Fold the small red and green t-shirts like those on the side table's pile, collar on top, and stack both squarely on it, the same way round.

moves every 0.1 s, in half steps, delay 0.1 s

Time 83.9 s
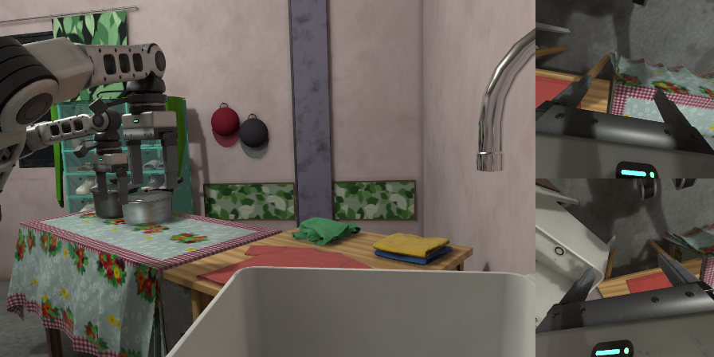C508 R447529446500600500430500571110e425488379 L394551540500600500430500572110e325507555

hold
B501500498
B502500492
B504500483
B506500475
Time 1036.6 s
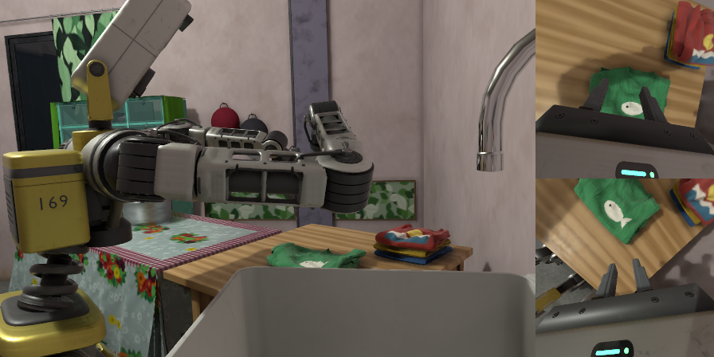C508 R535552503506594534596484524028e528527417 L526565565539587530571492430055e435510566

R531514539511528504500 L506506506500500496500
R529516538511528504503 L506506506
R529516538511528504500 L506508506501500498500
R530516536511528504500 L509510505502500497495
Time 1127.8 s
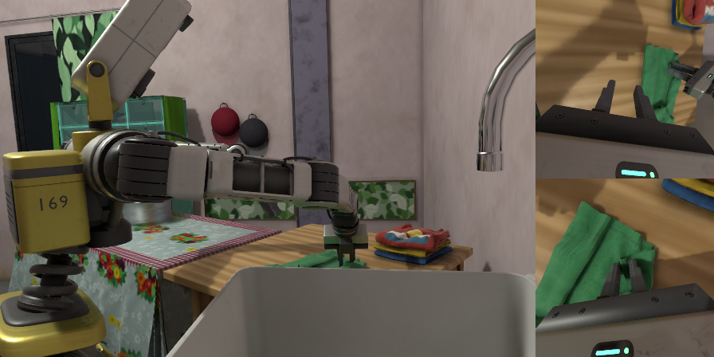C508 R550601537509588547599499484017e521532447 L504572573547588495546470416034e406519580

R499502502
R497500501
R497500501500500500493
R500500500500500500493
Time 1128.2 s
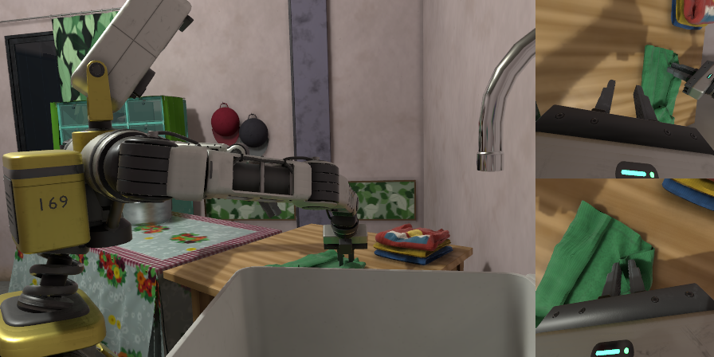C508 R549601538509588547599499484014e521532447 L504572573547588495546470416034e406519580

R500500500500500500495
hold
hold
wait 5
R500496500
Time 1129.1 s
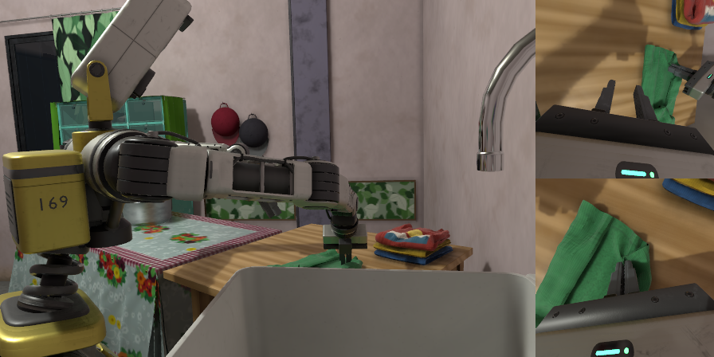C508 R549601537509588547599499484003e521532447 L504572573547588495546470416034e406519580

R500492500
R500488500
R500484500
R500482500
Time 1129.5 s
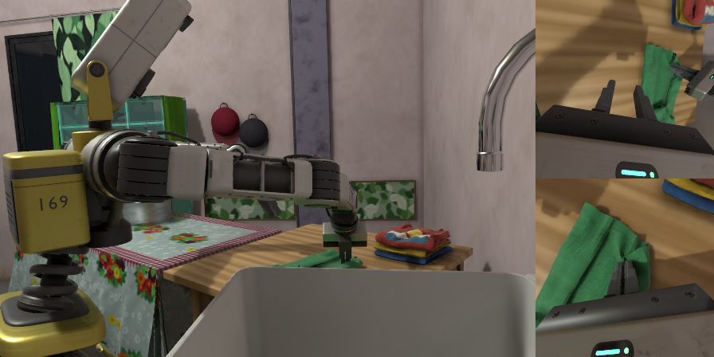C508 R549599538509588547599499484003e521531447 L504572573547588495546470416034e406519580

hold
hold
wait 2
R500504500
R500508500
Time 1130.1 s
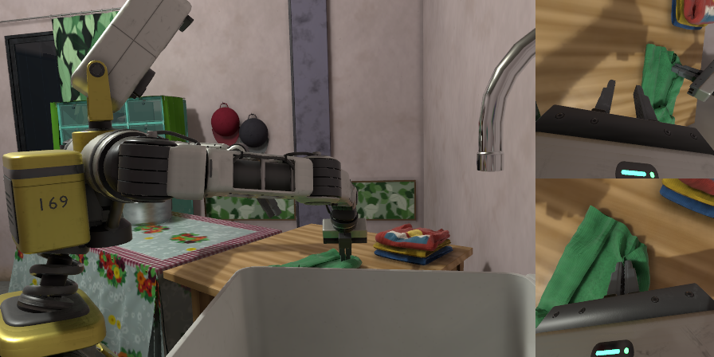C508 R549598537509588547599499484003e522530446 L504572573547588495546470416034e406519580

R500508500
R502508501500500500510
R502506501500500500507
R500504500500500500506
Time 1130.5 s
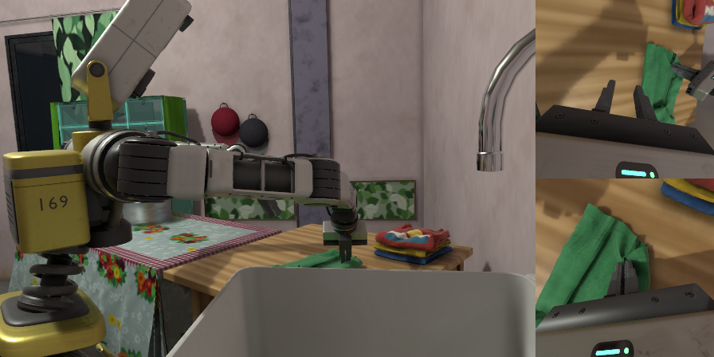C508 R550599538509588547599499484013e521531447 L504572573547588495546470416034e406519580

R501504498
R503504499500500500517
hold
R500502500
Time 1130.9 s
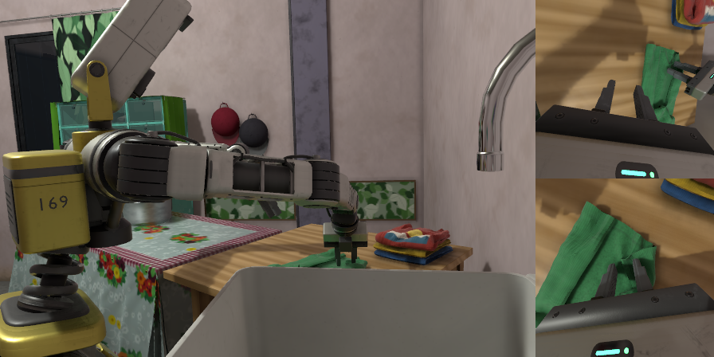C508 R550600537509588547599499484029e521531447 L504572573547588495546470416034e406519580

R500502500
hold
hold
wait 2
R500500500500500500495
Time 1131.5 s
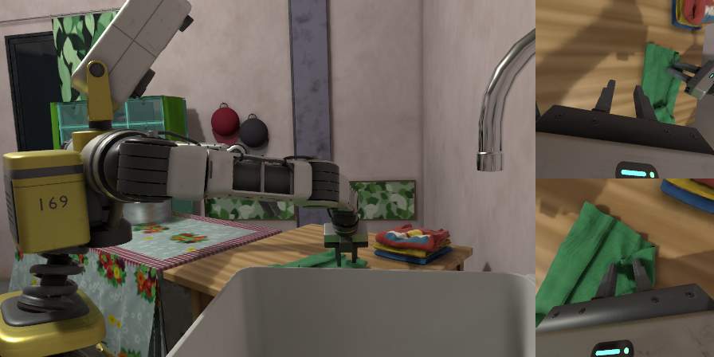C508 R550600538509588547599499484029e521532447 L504572573547588495546470416034e406519580

hold
R500500500500500500495
hold
R497500501500500500495
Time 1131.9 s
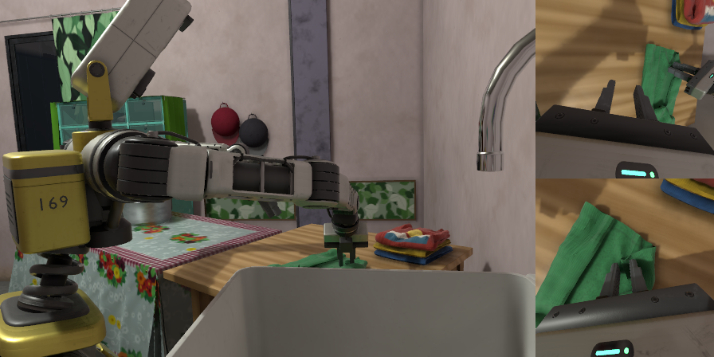C508 R550600538509588547599499484019e521532447 L504572573547588495546470416034e406519580

hold
hold
hold
R500500500500500500486
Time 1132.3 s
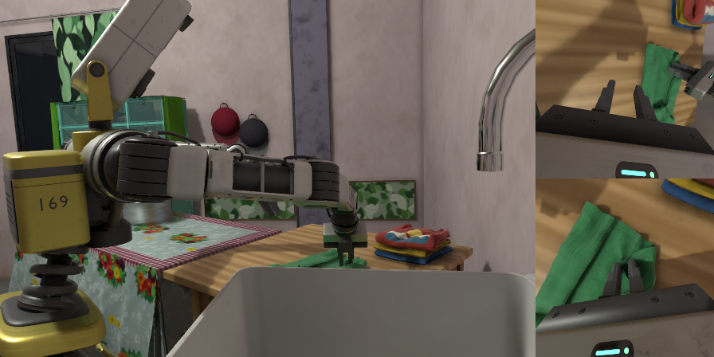C508 R550600538509588547599499484014e521532447 L504572573547588495546470416034e406519580

hold
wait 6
R500498500
hold
R500494500
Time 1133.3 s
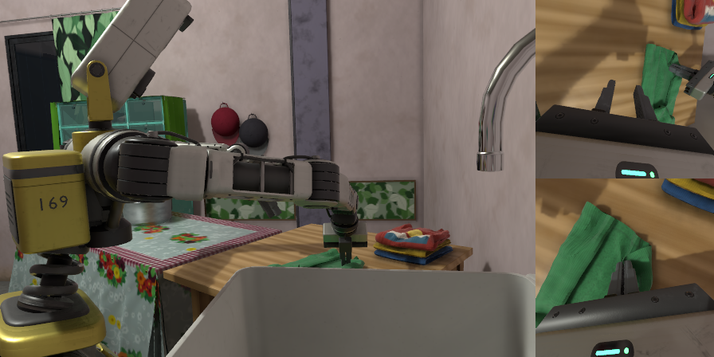C508 R550600538509588547599499484002e521531447 L504572573547588495546470416034e406519580

R500490500
R500488500
R501486498
R503488499
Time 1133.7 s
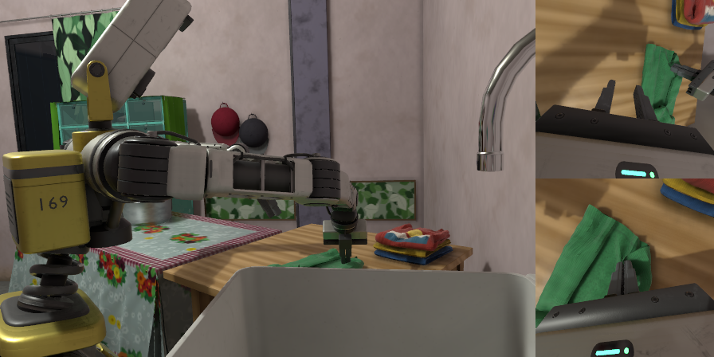C508 R549598538509588547599499484002e521530446 L504572573547588495546470416034e406519580

hold
R499498502
hold
hold
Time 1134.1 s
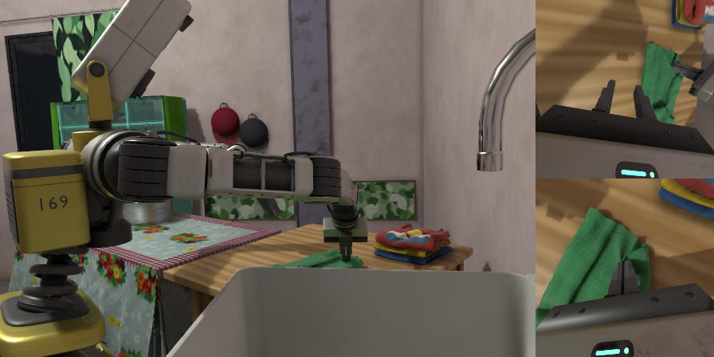C508 R550597538508588547599499484002e522530446 L504572573547588495546470416034e406519580

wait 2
R500506500
R503512499
R503514499
R503512499500500500511
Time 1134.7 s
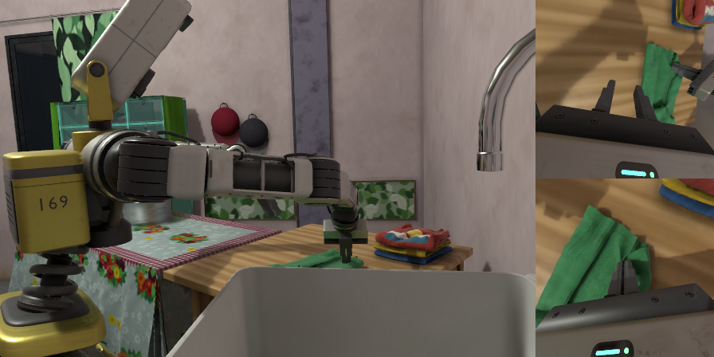C508 R550598538508588547599499484002e521530446 L504572573547588495546470416034e406519580

R501510498
R501506498500500500514
R503504499
hold
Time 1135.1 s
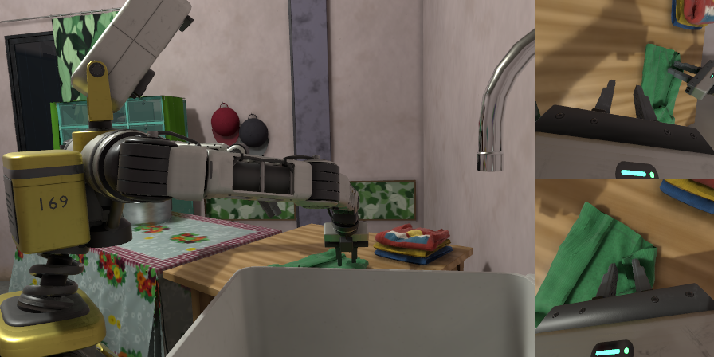C508 R550600537508588547599499484027e521531447 L504572573547588495546470416034e406519580

R500494500
R499484497500500500503
R500474496
R499468495
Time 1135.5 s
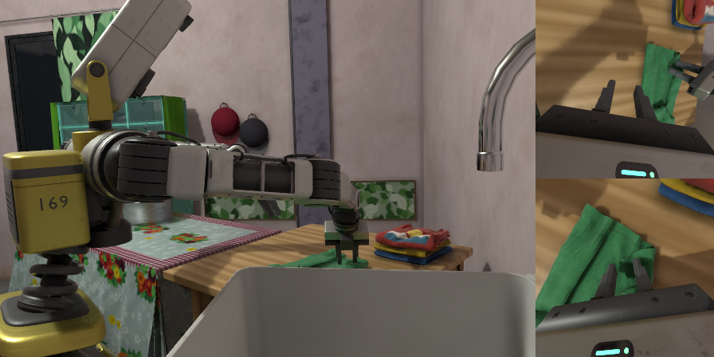C508 R550598537508588547599499484030e521531446 L504572573547588495546470416034e406519580

R497470494
R498476492500502500500
R498486492499512502500
R497492494496524502500e502476504
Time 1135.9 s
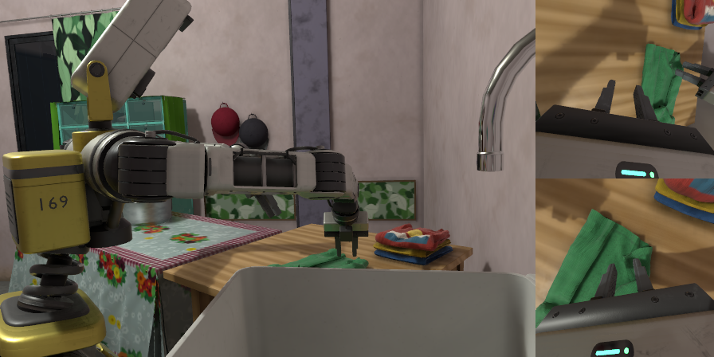C508 R550592535509588547598499482030e523527443 L504572573547588495546470416034e406519580

R497494494495528504500e501482503 Le500492500
R497494494496530502503e500478504
R496496491496530502500
R494496490496530502500
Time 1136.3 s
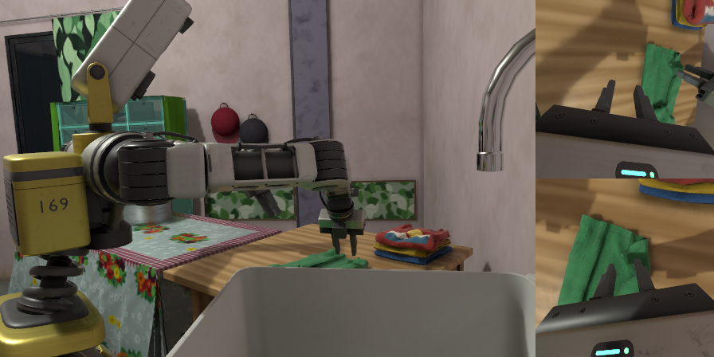C508 R549591534517589542592501461033e523523444 L504572573547588495546470416034e406518580

R494498490495530504500
R493498489495530504500
R493498489496530502500
R493498489496530502500
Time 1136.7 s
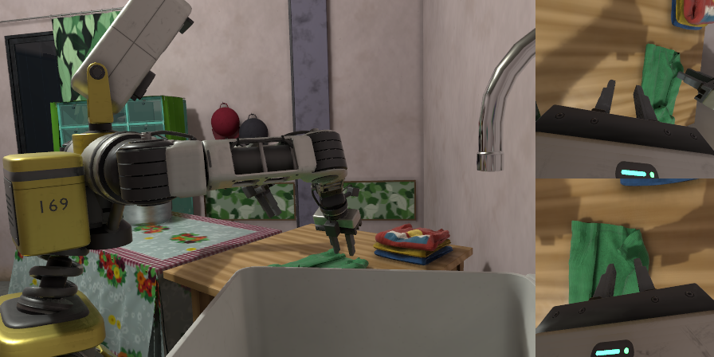C508 R548590532523591534581502442033e523519445 L504572573547588495546470416034e406518580

R493498489494530503500
R491498488494528503500
R490500485496528502500
R490500485496530502500
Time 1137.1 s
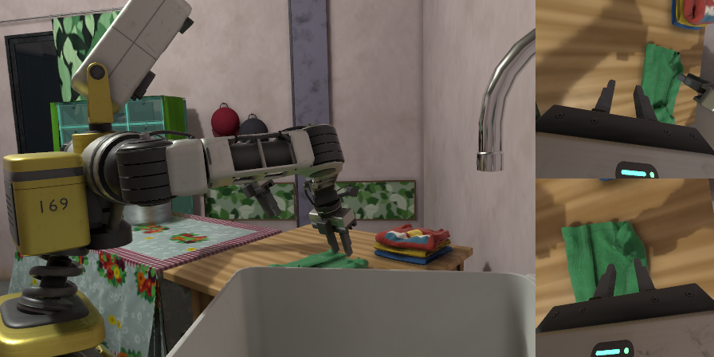C508 R546590528528593524564501424033e522516447 L504572573547588495546470416034e406518580

R492500486496530502500
R491500488496528502500
R493500492496518502500
hold
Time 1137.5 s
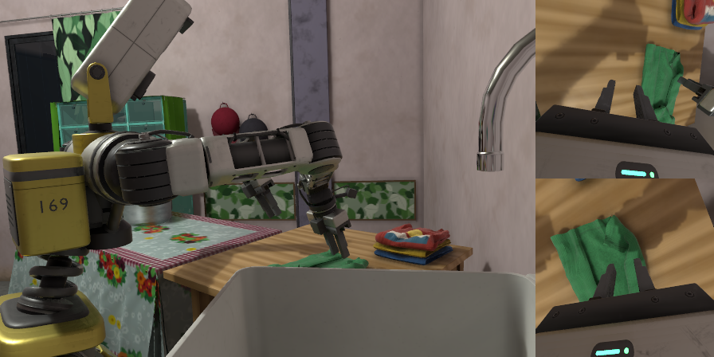C508 R544590526530594516549499413033e521515449 L504572573547588495546470416034e406518580

hold
R500508500
R499514502
R499518502
